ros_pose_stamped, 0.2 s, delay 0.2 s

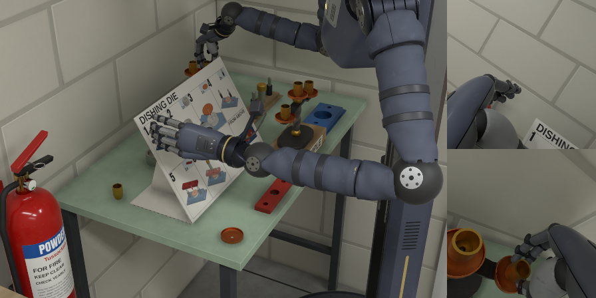R 393 -562 138, 1 0 -100, 65 -76 1, 13, tips 4 33 122, 25 61 124, 5 62 125, -9 41 58, -21 40 53. L 475 134 303, 36 -91 -18, -90 -29 -32, 96, tips 15 12 123, 21 -106 124, 4 -106 125, -13 -107 122, -28 -104 102. Base. Camera 447 1398 989, -4 -86 -51, -100 6 -2
right_pose: {position: {x: 0.3926, y: -0.5620, z: 0.1379}, orientation: {x: 0.939, y: 0.345, z: 0.003, w: 0.003}}
right_gripper: {position: 0.0133}
right_thumb: {thumb_x: 0.0043, thumb_y: 0.0331, thumb_z: 0.1220}
right_index: {index_x: 0.0254, index_y: 0.0612, index_z: 0.1244}
right_middle: {middle_x: 0.0053, middle_y: 0.0616, middle_z: 0.1245}
right_ring: {ring_x: -0.0095, ring_y: 0.0409, ring_z: 0.0577}
right_little: {little_x: -0.0213, little_y: 0.0404, little_z: 0.0526}
left_pose: {position: {x: 0.4752, y: 0.1343, z: 0.3031}, orientation: {x: 0.557, y: -0.530, z: 0.581, w: 0.268}}
left_gripper: {position: 0.0960}
left_thumb: {thumb_x: 0.0150, thumb_y: 0.0120, thumb_z: 0.1231}
left_index: {index_x: 0.0211, index_y: -0.1056, index_z: 0.1242}
left_middle: {middle_x: 0.0040, middle_y: -0.1062, middle_z: 0.1253}
left_ring: {ring_x: -0.0126, ring_y: -0.1069, ring_z: 0.1215}
left_little: {little_x: -0.0281, little_y: -0.1044, little_z: 0.1022}
base: {forward: 0.0000, left: 0.0000, turn_left: 0.000}

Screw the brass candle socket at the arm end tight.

right_pose: {position: {x: 0.3934, y: -0.5612, z: 0.1344}, orientation: {x: 0.982, y: 0.189, z: 0.001, w: 0.002}}
right_gripper: {position: 0.0145}
right_thumb: {thumb_x: 0.0055, thumb_y: 0.0307, thumb_z: 0.1222}
right_index: {index_x: 0.0256, index_y: 0.0623, index_z: 0.1240}
right_middle: {middle_x: 0.0054, middle_y: 0.0636, middle_z: 0.1244}
right_ring: {ring_x: -0.0095, ring_y: 0.0406, ring_z: 0.0579}
right_little: {little_x: -0.0209, little_y: 0.0406, little_z: 0.0526}
left_pose: {position: {x: 0.4761, y: 0.1329, z: 0.3031}, orientation: {x: 0.557, y: -0.530, z: 0.580, w: 0.268}}
base: {forward: 0.0000, left: 0.0000, turn_left: -0.001}
